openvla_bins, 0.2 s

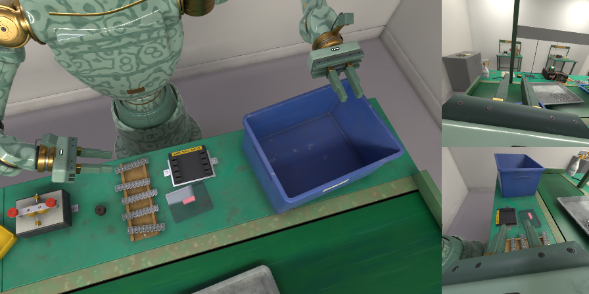R -292 38 786, 88 9 47, 27 73 -63, 35. L 282 -117 667, 20 88 -42, -97 23 2, 24. Base. Camera 930, 2 -43 -90

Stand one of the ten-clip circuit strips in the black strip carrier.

127 131 132 129 119 134 82 112 145 125 121 145 151 56 128 128 128
